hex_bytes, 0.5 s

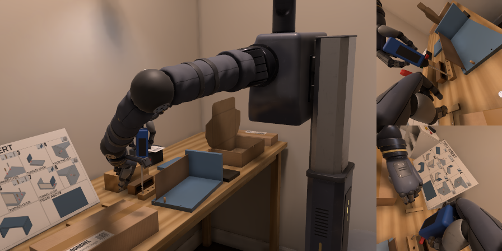R -181 365 1257, -5 100 -2, -98 -5 -21, 35, tips 17 21 124, 24 71 125, 6 71 125, -10 43 56, -22 42 51. L -228 461 1131, -26 94 21, -31 13 -94, 6, tips 14 -32 125, 15 -62 126, 7 -43 74, -10 -40 66, -22 -39 59. Base. Camera 569, -1 23 97, 100 4 0

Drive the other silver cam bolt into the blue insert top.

800800800800800800C93800800800800800800800800800800800800800800800800800800800800800F19800800800800800800800800800800800800800800800800800800
